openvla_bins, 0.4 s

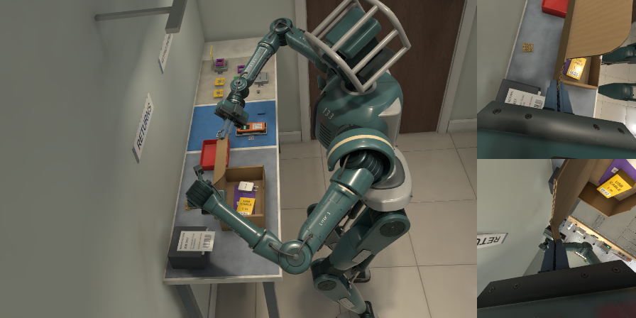R -47 -75 1566, -25 85 -46, 79 46 41, 2. L -78 140 1455, 13 22 97, 99 -5 -12, 2. Base. Camera 1285, -13 -70 -70

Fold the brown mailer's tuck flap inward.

139 140 139 133 47 208 0 128 128 128 128 128 128 0 128 128 128
